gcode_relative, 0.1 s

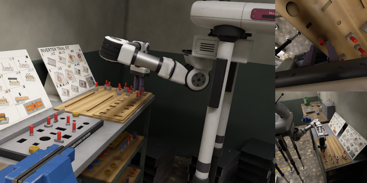R 586 -191 949, 0 -1 -100, 94 -35 1, 30. Camera -30 1107 1294, 42 -87 -25, -89 -45 9

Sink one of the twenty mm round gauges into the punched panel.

G91 G1 X0.5 Y-0.6 Z-5.5
